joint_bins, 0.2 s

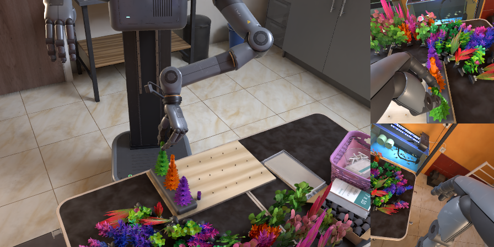R joints 68 98 -44 116 -91 74 -139, 500 -234 515, 0 0 -100, 100 0 0, 96, tips 17 -13 122, 29 106 123, 6 107 125, -18 107 121. L joints 42 42 -82 113 7 -74 139, 502 11 154, 16 -44 -89, -82 -56 13, 1, tips 16 -33 123, 24 -56 125, 6 -45 63, -14 -43 56. Torso joints 593. Camera 1417 -81 929, -79 14 -60, 15 99 3

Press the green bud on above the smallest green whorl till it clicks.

128 128 128 128 128 128 128 255 128 128 128 128 128 128 128 128 128 128 128 128 128 128 128 128 128 128 128 12 127 130 128 128 125 128 128 128 128 128 128 128 128
